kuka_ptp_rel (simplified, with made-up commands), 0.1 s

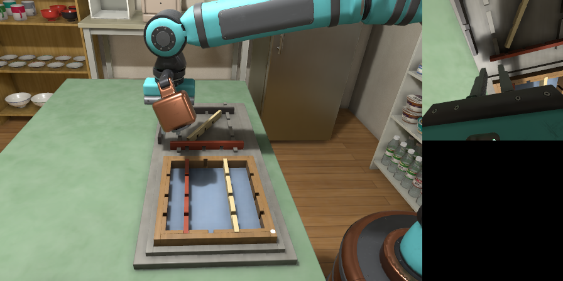R joints -12 17 86 1 76 -97, 813 163 881, 0 1 -100, -95 -32 0, 24. Camera 544 765 1264, 23 -81 -53, -96 -29 4

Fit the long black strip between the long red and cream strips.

PTP_REL {A1 1.74, A2 1.25, A3 -1.63, A4 -0.29, A5 0.46, A6 -1.19}
